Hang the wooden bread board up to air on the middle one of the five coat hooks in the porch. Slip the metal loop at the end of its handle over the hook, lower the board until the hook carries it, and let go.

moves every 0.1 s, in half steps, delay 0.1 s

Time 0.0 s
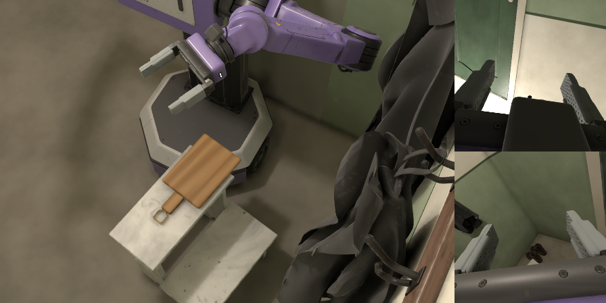C565 R329789463527520406407529479094e337812588 L461758404419511443558499418094e569802457

hold
L494514496500498496500
L482536490500494488500
L468570482500490478500
L458596474498484470500
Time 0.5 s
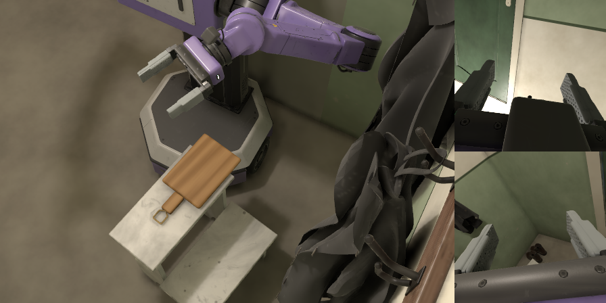C565 R329789463527520406407529479094e337812588 L459762403420514441559497419094e569802457

L454616472498482464500
L456624472496482462500
L462628476496482464500
L468628478494484464500
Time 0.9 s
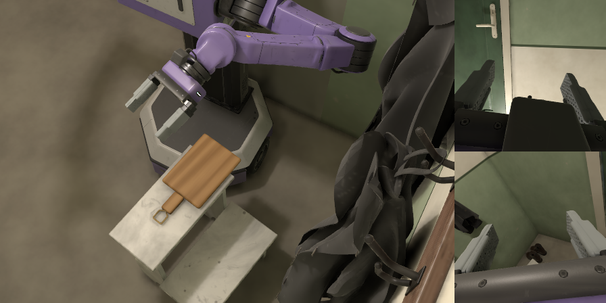C565 R329789463527520406407529479094e337812588 L451782398432529433565481426094e565798453

L474630480494484466500
L478630482494486466500
L484632486492486468500e460492466
L490632490492486468500
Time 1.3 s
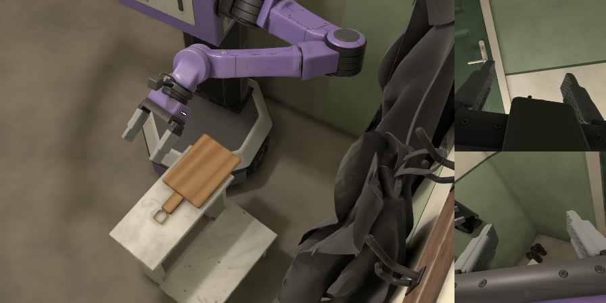C565 R329789463527520406407529479094e337812588 L446806394446539425566464434094e559793448

L496632492492488468500
L500630496492490470500
L506630498490490470500
L510632502488492472500e448512464
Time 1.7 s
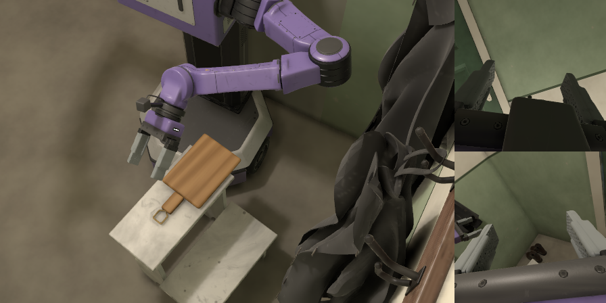C565 R329789463527520406407529479094e337812588 L446830392460544420562448441094e551792442

L514632504488492472500e448522462
L518630508488494474500e448528464
L524628510488496474500e448534466
L528626514488496474500e450540468
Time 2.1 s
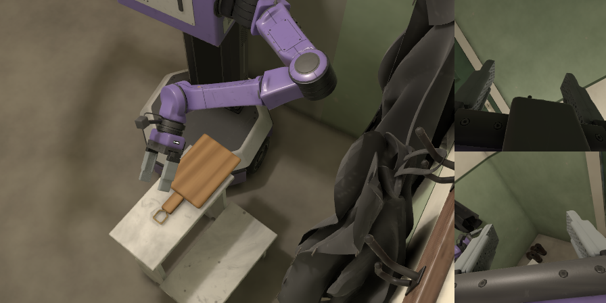C565 R329789463527520406407529479094e337812588 L448854393471543414555434448094e542796436

L532624516488498476500e450550472
L534624520486500476500e450556474
L538620522486502478500e456558478
L542620528486502478500e458568482
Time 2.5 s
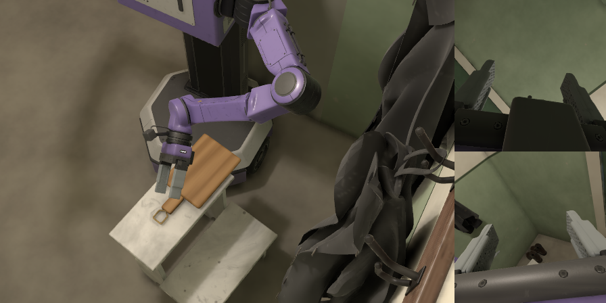C565 R329789463527520406407529479094e337812588 L454876396479539411544422455094e533804430

L546618530486504480500e464572490
L548618534486506480500e456568490
L550612536486508480500e438558492
L554610538486510482500e424554494
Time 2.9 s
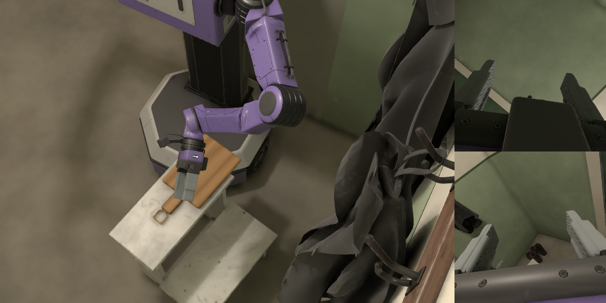C565 R329789463527520406407529479094e337812588 L462898401481534408532413462094e525816428

L556606540486510482500e414558501
L560606542486512482500e418564507
L562602544486514484500e424576516
L564600548488518484500e432584526
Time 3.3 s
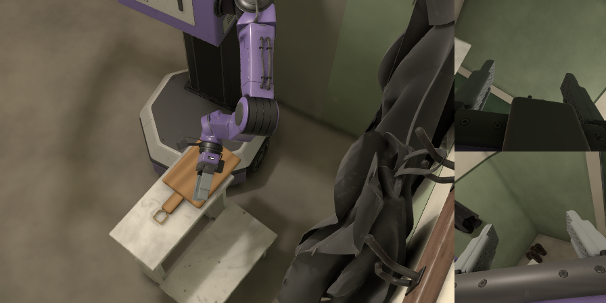C565 R329789463527520406407529479094e337812588 L473917409478527406520407469094e511827427

L564596550488520484500e458592534
L564594554488520484500e482598542
L566594558488522486500e494602552
L566592564490526486500
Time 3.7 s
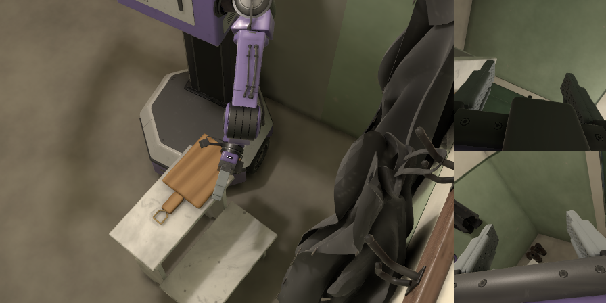C565 R329789463527520406407529479094e337812588 L484935418468522408507403475094e502844433

L564588568490530486500
L562586574490534486500e520596574
L557580582492536488500e521592584
L549576588492540492500e527586592
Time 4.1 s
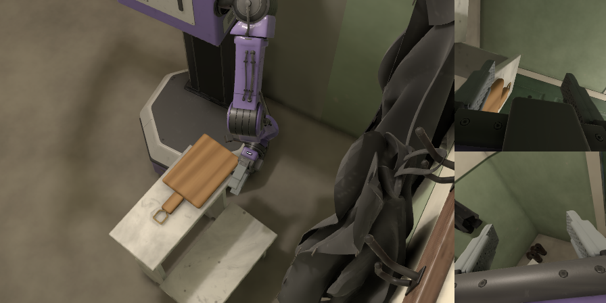C565 R329789463527520406407529479094e337812588 L496951430452518414495402482094e505862445

L533566594492542496500e529576596
L515558598492544498500e525568602
L493546600494544502500
L477536602494544506500
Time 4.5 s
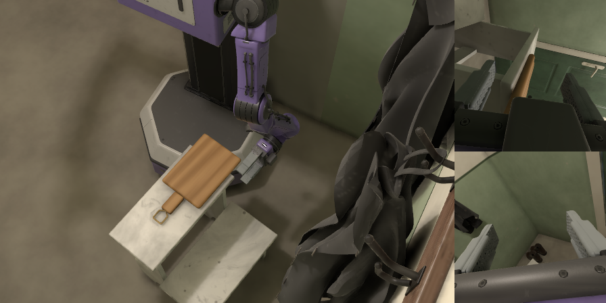C565 R329789463527520406407529479094e337812588 L501963447432515429488401490094e510877462

L465526604494542510500e517536598
L459520608494542512500
L457510602494538512500
L459504592494532512500
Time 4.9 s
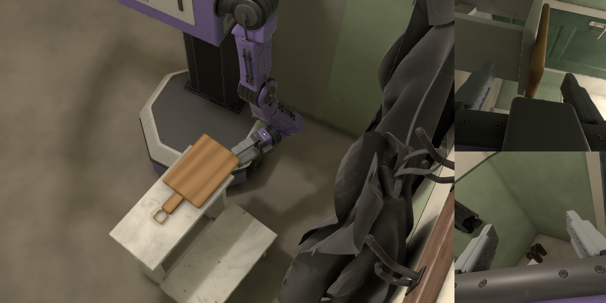C565 R329789463527520406407529479094e337812588 L495967466414508449493400497094e513884481

L464498572496524510500
L472496556498518508500
L482496534498512506500
L492498516
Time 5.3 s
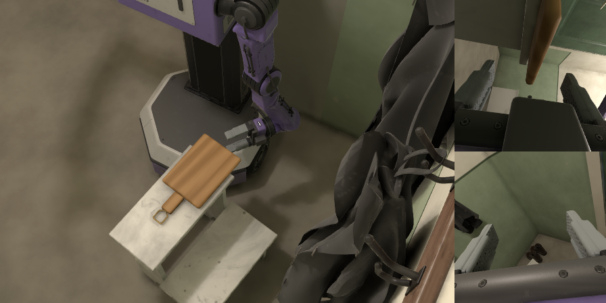C565 R329789463527520406407529479094e337812588 L488967479407501462499400500094e517886492

hold
hold
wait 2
L498500498
L484494494
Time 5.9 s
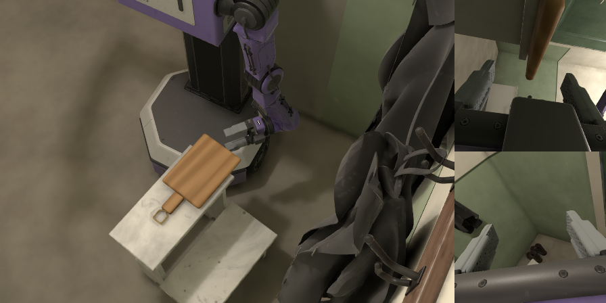C565 R329789463527520406407529479094e337812588 L488967480407500464500400500094e518886494

L464488488500500500486
L440486480
L428488474502500500485
L432492474
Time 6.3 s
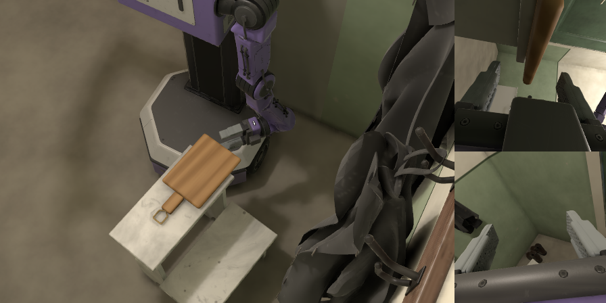C565 R329789463527520406407529479094e337812588 L483965478407500464500400500080e510886487

L444496478500500500486
L460498486
L472500490
L486500494
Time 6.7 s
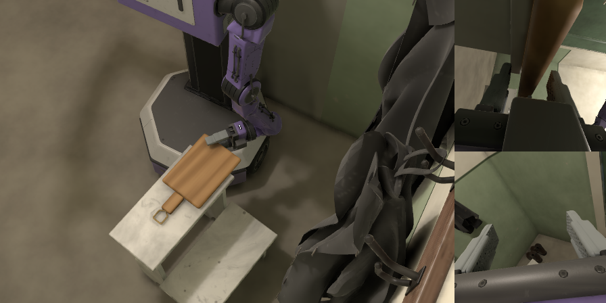C565 R329789463527520406407529479094e337812588 L472964474407500464500400500051e501884483

hold
hold
L500500500500500500460
L500500500500500500460
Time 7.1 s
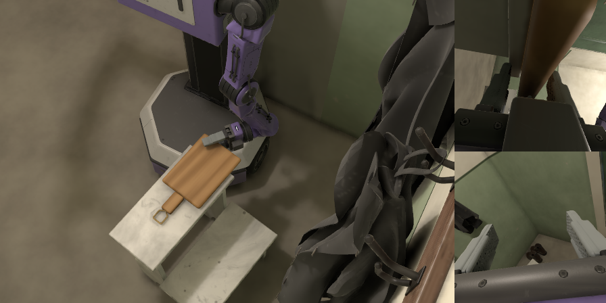C565 R329789463527520406407529479094e337812588 L470964473407500464500400500051e500884483

L500500500500500500460
L500500500500500500478
L500498500
L500490500
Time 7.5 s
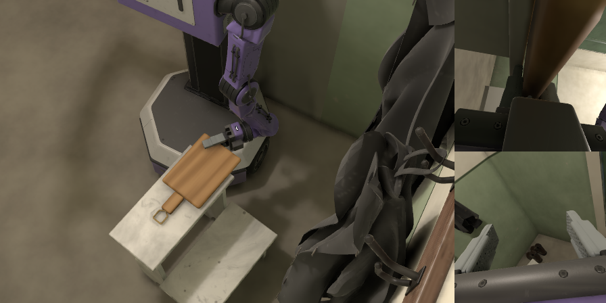C565 R329789463527520406407529479094e337812588 L470965473407500464500400500022e500884483

L500478500
L500458498
L498442500
L498442500
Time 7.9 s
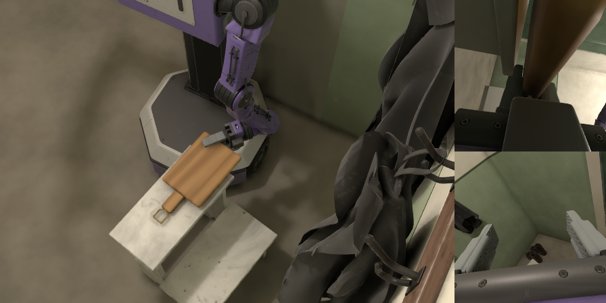C565 R329789463527520406407529479094e337812588 L470960473407502463499400499022e497882478

L498448502
L500468500
L498482500
hold
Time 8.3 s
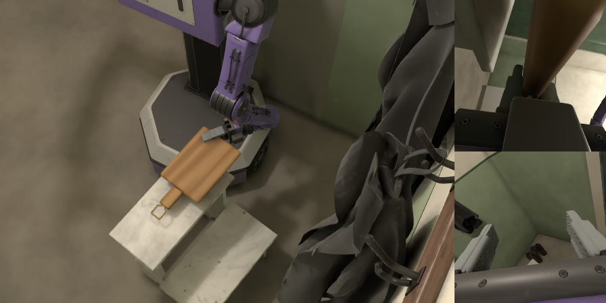C565 R329789463527520406407529479094e337812588 L470952473407501464499400499022e494877467

L500498500
hold
L500498496496500500500
L498492474492500500500
L496484448488498498500
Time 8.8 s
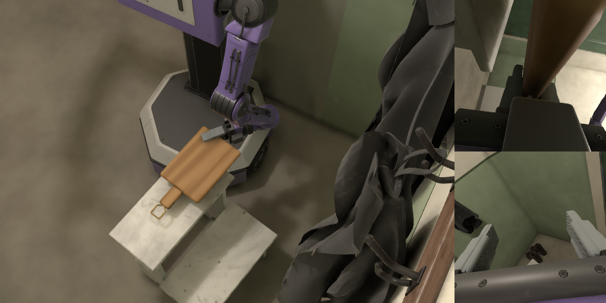C565 R329789463527520406407529479094e337812588 L470952473407501464499400499022e494877466

L495474412482494494500
L495464390478492492500
L497456376476492492500
L497450374476492492500
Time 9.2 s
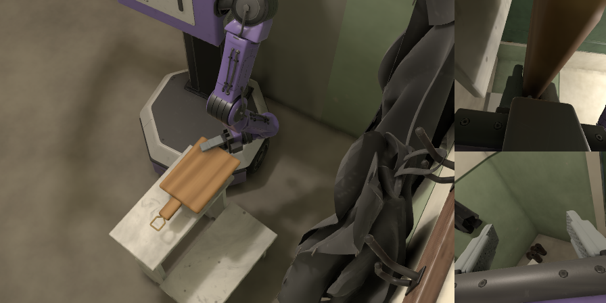C565 R329789463527520406407529479094e337812588 L469948460408502461495400506022e491871459

L499444376476490492500
L501438378476490492500
L503434382476488492500
L505430384476488494500
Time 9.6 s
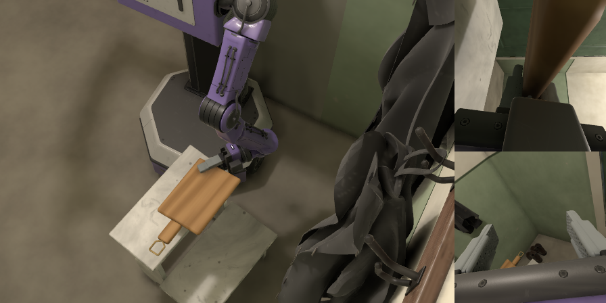C565 R329789463527520406407529479094e337812588 L469939438410502456489402519022e487861449

L507426386476488494500
L509420388476488494500
L511416392476486494500e490430464
L511412396474486494500e492430468
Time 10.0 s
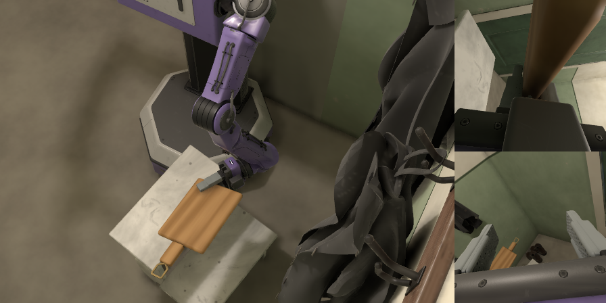C565 R329789463527520406407529479094e337812588 L470926417414500449482406530022e484849442

L513408400474486494500e492430472
L515404402474486494500e492430476
L517400408474486496500e492430480
L519396410474484496500e492432484
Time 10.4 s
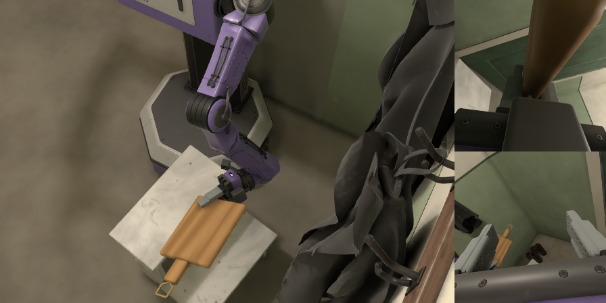C565 R329789463527520406407529479094e337812588 L473910398419496442475412541022e481836437

L521392416472484496500e496434486
L521390420472484496500e494432490
L524388424472484496500e496432492
L526384426472484496500e496436496
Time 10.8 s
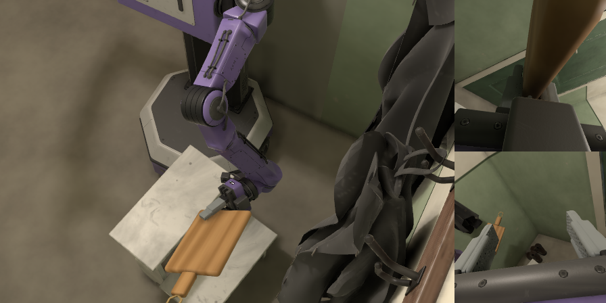C565 R329789463527520406407529479094e337812588 L477891382425489435467420551022e480824434

L530382432472484496500e494436498
L532378438470484496500e496434502
L534380444472484496500e496440504
L534374448470484496500e498436506
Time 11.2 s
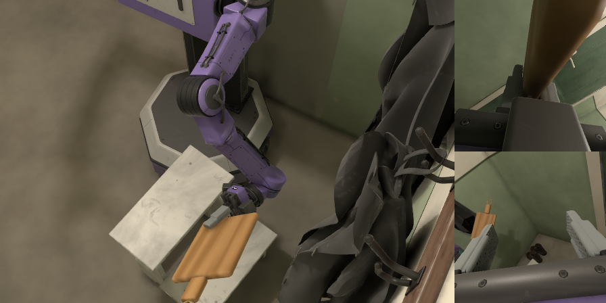C565 R329789463527520406407529479094e337812588 L482871369431481430460430559022e478813434

L534374454472484496500e494440510
L538372458470482496500e498442510
L540372462472482496500e498444512
L540370466470484496500e500448512
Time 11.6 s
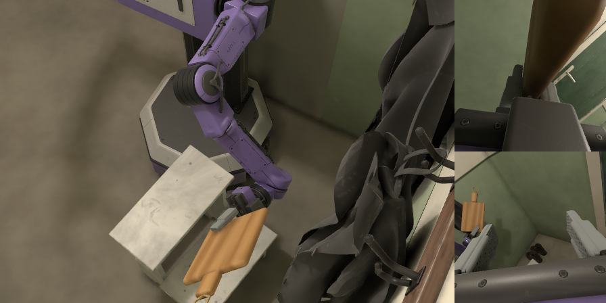C565 R329789463527520406407529479094e337812588 L488848360438471427451442565022e477802435

L540370472472484496500e498452514
L540368478472484498500e498452516
L542366482472482498500e500452516
L542366486472482498500e502456516
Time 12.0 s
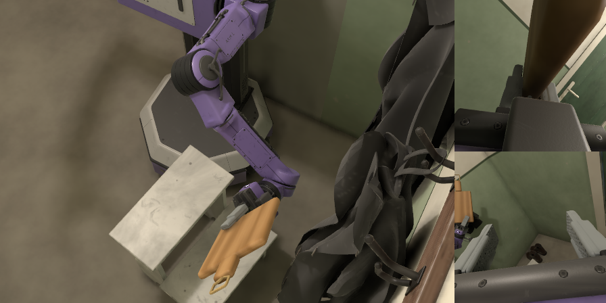C565 R329789463527520406407529479094e337812588 L495825355445460427443454568022e477793438

L544366490472482498500e502458516
L544368494472484498500e502462516
L546368498472484498500e504462516
L546368500474484500500e506464516
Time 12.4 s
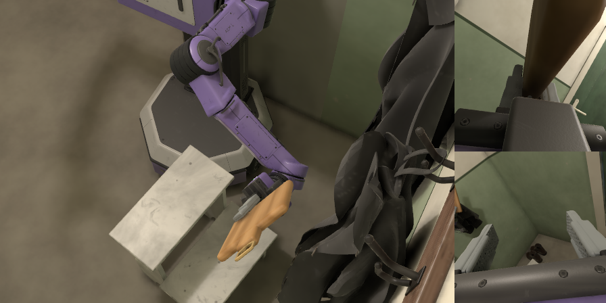C565 R329789463527520406407529479094e337812588 L503801352452449429435466568022e477786441

L548368504474482502500e506464518
L550368508476482502500e506468516
L552370510476482502500e508470514
L556370512476482502500e510470514
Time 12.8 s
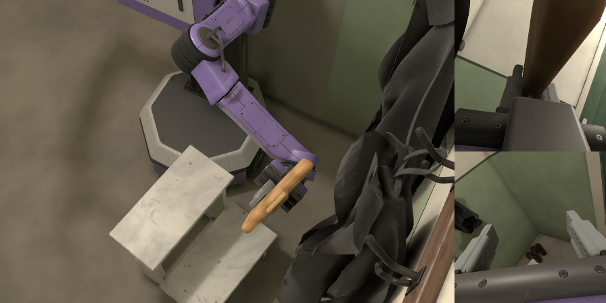C565 R329789463527520406407529479094e337812588 L512778352460438433428476565022e479779444

L558374514478482504500e514472512
L562374516478482506500e516472512
L564376518480482508500e518472510
L568378520480482510500e520474510
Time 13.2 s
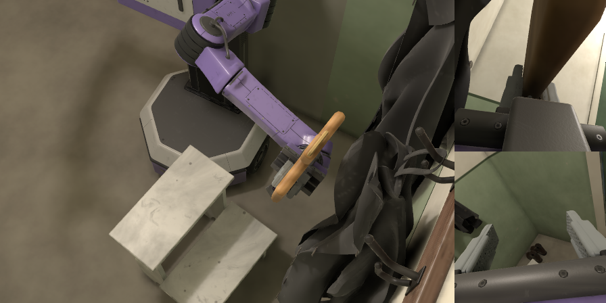C565 R329789463527520406407529479094e337812588 L523755354469428438422483559022e481774446

L570380522482482510500e522474510
L570386524484482510500e524476510
L564396524486484510500
L554414522488486508500
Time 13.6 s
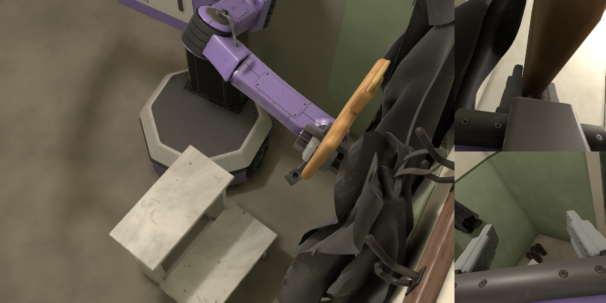C565 R329789463527520406407529479094e337812588 L535734358481420444416484552022e485770447

L538434518492490506500
L526456514494492504500
L514474508
hold
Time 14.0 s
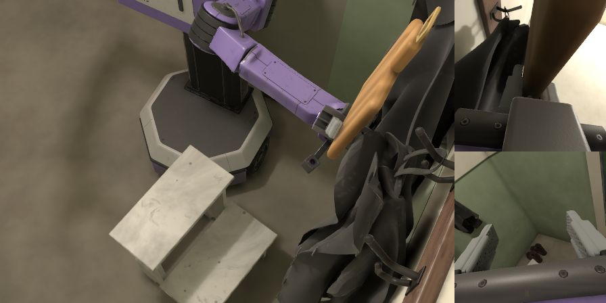C565 R329789463527520406407529479094e337812588 L544721361489416448414482547022e488767448

hold
hold
L498498502502500498500
hold
L502496500
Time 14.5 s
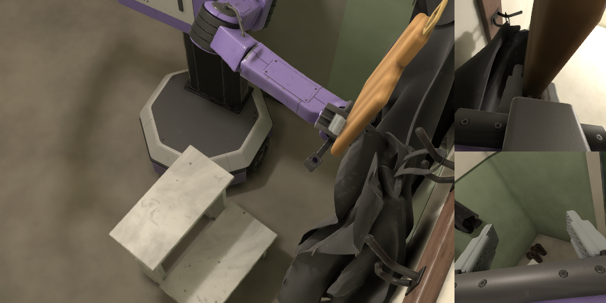C565 R329789463527520406407529479094e337812588 L544720362490415448413482547022e489767448

L512494496502500500500
L520494490504500500500
L528496488
L528498488
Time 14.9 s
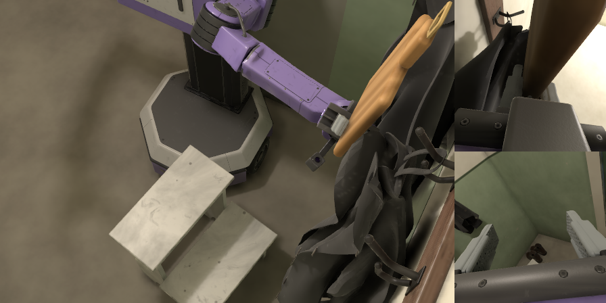C565 R329789463527520406407529479094e337812588 L546719361490416447413481546022e490767447

L528500488502500500500
L526504488e528500490
L524508488
L524514488
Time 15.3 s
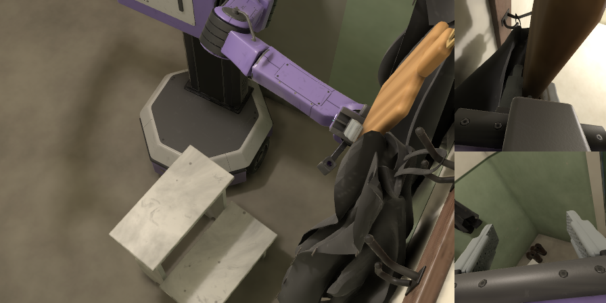C565 R329789463527520406407529479094e337812588 L551720358490417446413481546022e495768445

L522518490
L518520490
L514522492502500498500
L508522496
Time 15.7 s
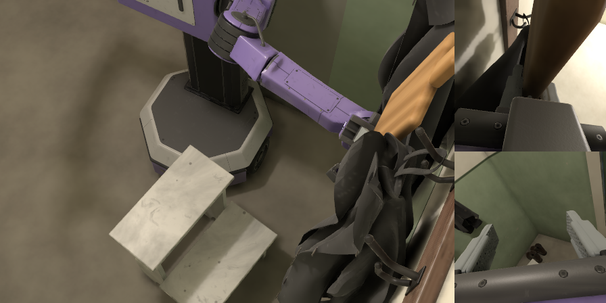C565 R329789463527520406407529479094e337812588 L556723356490417446413481546022e499769443

L504520500
L500516502
L498512502
L498508500
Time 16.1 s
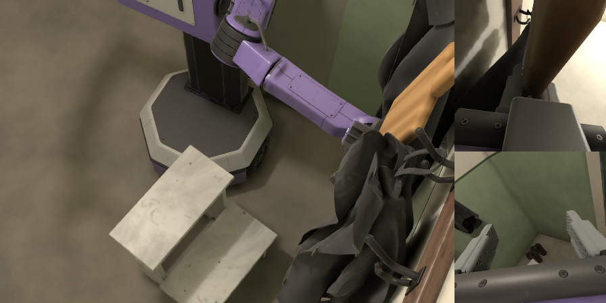C565 R329789463527520406407529479094e337812588 L557728355489417446413481546022e500771441

hold
hold
hold
L500504500500500500540
